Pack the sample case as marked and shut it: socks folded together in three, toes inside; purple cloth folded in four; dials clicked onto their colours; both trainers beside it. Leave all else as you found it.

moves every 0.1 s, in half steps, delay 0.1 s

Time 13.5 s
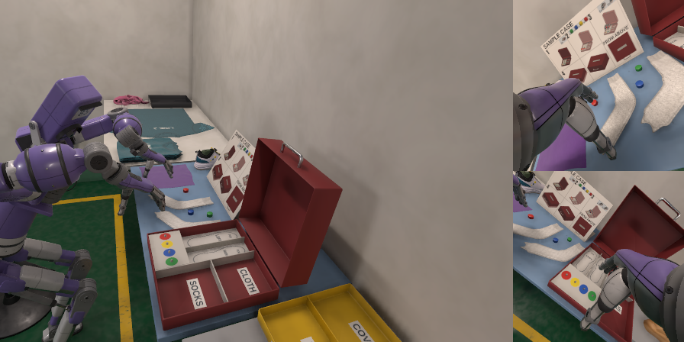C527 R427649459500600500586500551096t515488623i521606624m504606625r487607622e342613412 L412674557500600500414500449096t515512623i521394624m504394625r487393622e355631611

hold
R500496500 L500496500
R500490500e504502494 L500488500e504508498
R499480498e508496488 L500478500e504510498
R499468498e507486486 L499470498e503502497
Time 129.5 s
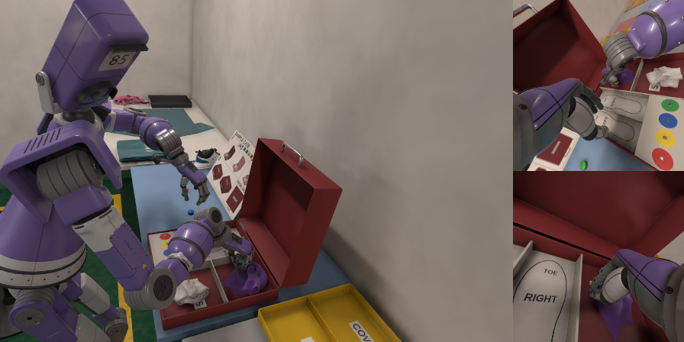C527 R508698460505600500600495504000t515536624i524548625m505548624r490541558e455657387 L461658493500600500404500530034t515478624i524429625m507428625r490460566e389613558

R479494491499466503500
R476498490500464504500r500501499 L500500500
R475500491500464504500r500501499
R475500493500464504500r500501499
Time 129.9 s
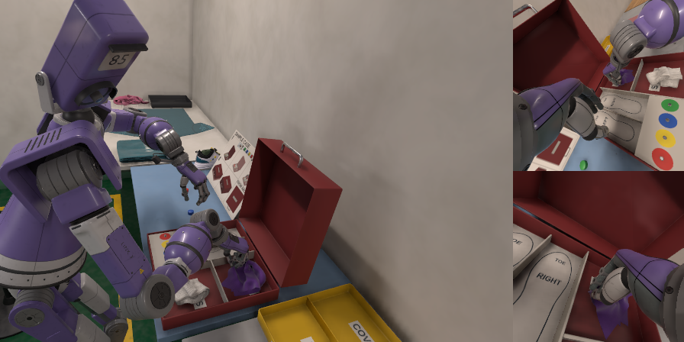C527 R504697458503600500597497525000t515537624i524548625m505548624r490542556e455656380 L461658493500600500404500530034t515478624i524429625m507428625r490460566e389613558

R475500493500466504500
R477502492500470504500
R476510490499480503500e504488472
R478516490
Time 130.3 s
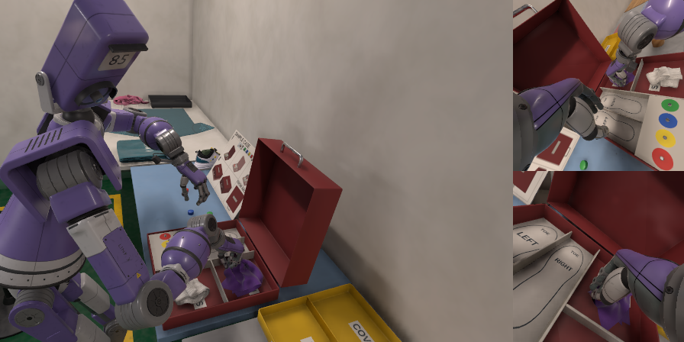C527 R498698456501600500588499548000t515537624i524548625m505548624r490543556e456653371 L461658493500600500404500530034t515478624i524429625m507428625r490460566e389613558

R484514494
hold
hold
hold
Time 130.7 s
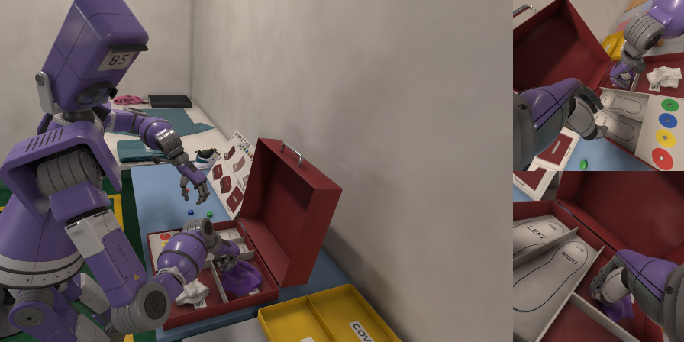C527 R496700455500600500587500548000t515537624i524548625m505548624r490543556e455653370 L461658493500600500404500530034t515478624i524429625m507428625r490460566e389613558

hold
Rt502520493i497492497m500495497r500500501
Rt501508497i499502500m501504500r500499504
Rt500494500i502515501m502516502r500498508
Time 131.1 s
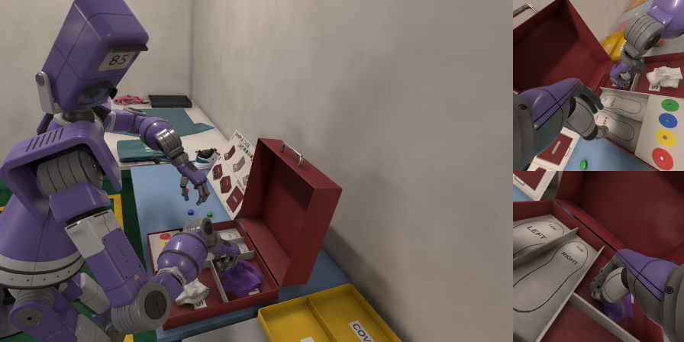C527 R496700455500600500588500548000t515537624i524548625m505548624r490543556e455653370 L461658493500600500404500530034t515478624i524429625m507428625r490460566e389613558

Rt500487500i501519501m501520502r500500507
Rt500485501i500519499m501517501r500499506
Rt500492501i499513499m500508500
R499500498i499509499m500502500
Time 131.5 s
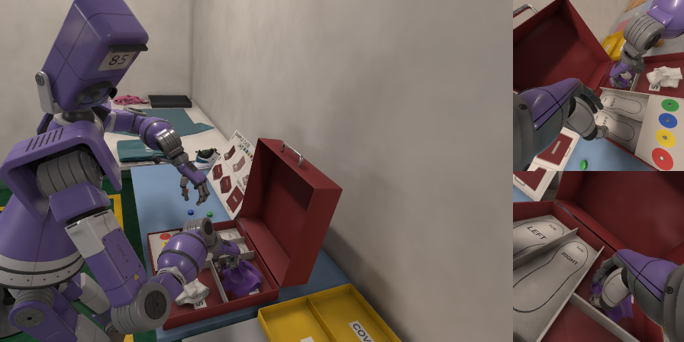C527 R496699455500600500587500548030t515525624i524569625m506570625r490541565e455653370 L461658493500600500404500530034t515478624i524429625m507428625r490460566e389613558

Ri499505500
Rt500499500i500500501
Ri500497501
R497500499
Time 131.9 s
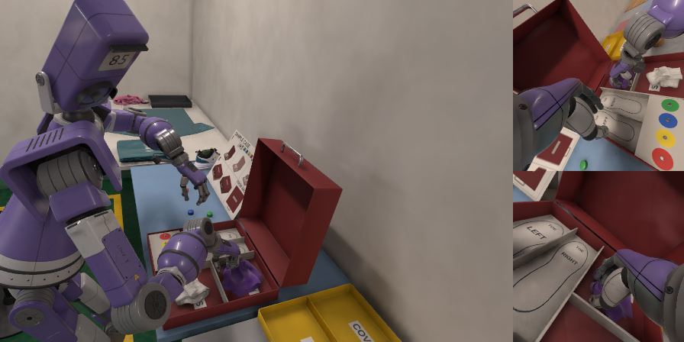C527 R496699455500600500588500548030t515526624i523573625m506570625r490540566e456653370 L461658493500600500404500530034t515478624i524429625m507428625r490460566e389613558

Rt499497500i500497500
R497500499
R497500499t499496500
R497488499t500495500
R497464499
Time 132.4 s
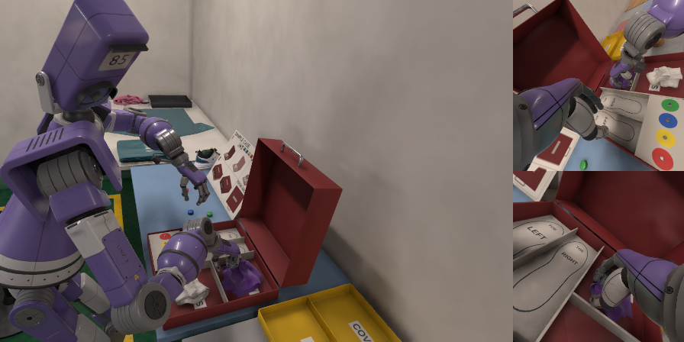C527 R496699455500600500588500548028t515526624i523569625m506569625r490540566e456653369 L461659493500600500404500530034t515478624i524429625m507428625r490460566e389613558

R499440498
R503422497t500500501
R513424484500498500500t500502500
R529436455500496500500t500502500
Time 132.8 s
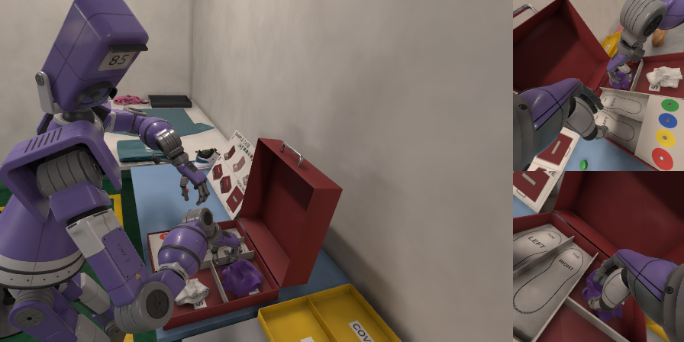C527 R496686455501600500587499549032t515522625i523569625m506569625r490540566e459649368 L461658493500600500404500530034t515478624i524429625m507428625r490460566e389613558

R544454430500494500500e520446433
R556466412500492500500
R560474406501492502500
R562476405501492502500
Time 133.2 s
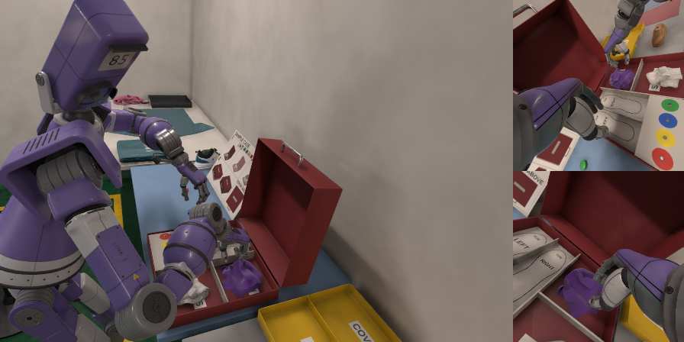C527 R505677439501600500585499553031t515524624i523569625m506569625r490540566e462637352 L461658493500600500404500530034t515478624i524429625m507428625r490460566e389613558

R558478411500492500500
R549482425500494500500
R534486447500496500500
R515494474
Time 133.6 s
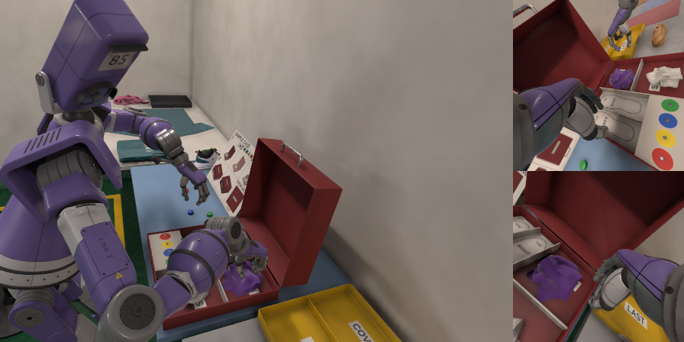C527 R517673422500600501582500557031t515524624i523569625m506569625r490540566e460626341 L461658493500600500404500530034t515478624i524429625m507428625r490460566e389613558

hold
hold
hold
hold
R489506511500486500500t500502500i500499500m500499500
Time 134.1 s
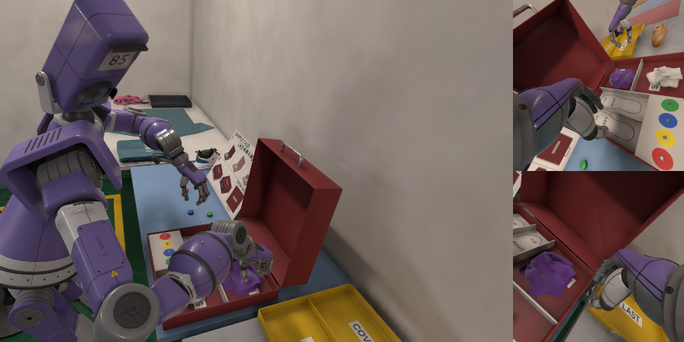C527 R518672420500600500582499557031t515524624i523569625m506569625r490540566e460625341 L461658493500600500404500530034t515478624i524429625m507428625r490460566e389613558

R480514519502470499500t500507499i500497499m500497499r500500499
R475518523502464499500t500502500i500499500m500499500r499500500
R475518523502464499500t500499500r500500501
R476516525502464499500r500500501
